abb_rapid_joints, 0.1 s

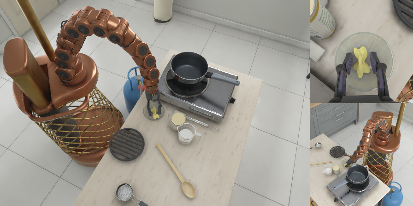R joints 29 11 4 27 116 -13 114, 433 -408 29, -7 -54 -84, -99 12 0, 41. Torso joints 581. Camera 223 -995 1085, 18 51 -84, 94 -33 0
MoveAbsJ [29.1,10.9,3.8,27.2,116.4,-13.4,114.3], vmax, fine, tool0;
g_MoveTo 41.4;
Set_torso [581.3];

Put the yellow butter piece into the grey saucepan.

MoveAbsJ [29.3,11.0,3.5,27.4,116.4,-13.2,115.0], vmax, fine, tool0;
g_MoveTo 15.3;
